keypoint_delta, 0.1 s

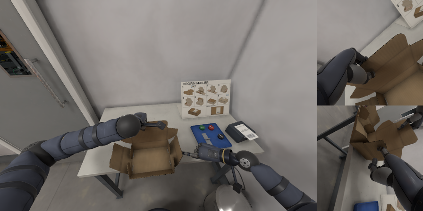R 213 576 279, -11 86 50, -97 -20 14, 0, tips 31 83 87, 27 144 95, 6 40 64, -10 38 59, -22 38 54. L -76 436 345, 0 99 15, -1 15 -99, 0, tips 15 -42 124, 22 -54 126, 4 -53 125, -13 -51 121, -28 -50 109. Base. Camera 1432, 0 64 77, 100 0 0

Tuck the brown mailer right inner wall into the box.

R467484507505505490504507488t500500500i502499502m500500500r500500500l500500500 L500506502500499497500500497t500472486i497521490m500505498r501504498l501501500 B500500500
